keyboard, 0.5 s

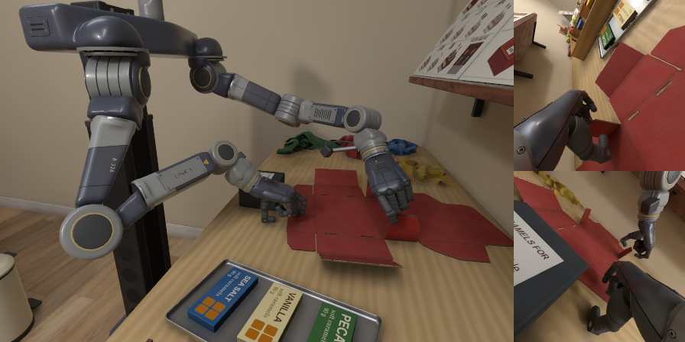R 73 372 648, 24 97 -1, 97 -24 -4, 31, tips 16 15 107, 16 79 108, 6 44 74, -10 40 66, -21 39 60. L 297 317 566, 37 93 -6, 17 0 99, 30, tips 16 -16 107, 16 -79 108, 6 -44 74, -10 -40 66, -22 -39 60. Base. Camera 378, 0 34 94, 100 1 0

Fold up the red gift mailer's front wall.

L> d15 s4
